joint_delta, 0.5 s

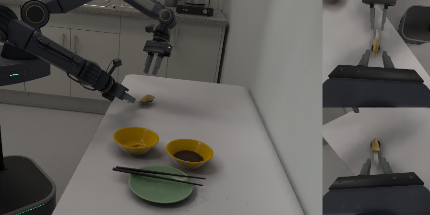R joints -29 95 21 44 24 30 92, 496 376 796, -3 82 -58, 100 5 1, 32. L joints 66 46 43 67 -20 72 -116, 473 495 882, 17 -45 -88, -99 -10 -14, 37. Torso joints 495. Camera 1522 -414 1308, -67 63 -38, 65 75 9

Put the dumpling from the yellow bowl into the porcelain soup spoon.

R569384523658478478490500 L500500500499500500500500
